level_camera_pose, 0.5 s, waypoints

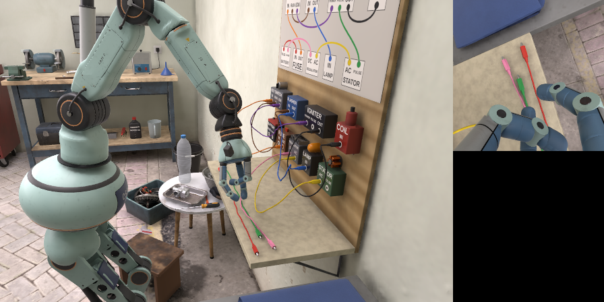R 49 430 761, 20 87 -45, -73 44 52, 28, tips 0 28 102, 17 10 147, -17 10 146. Base. Camera 547, 0 37 93, 100 -1 0
R512608440520587455427544552028t500500500i500500500m500500500 B500500500

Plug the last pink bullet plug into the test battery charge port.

R530627429520583448473556578028
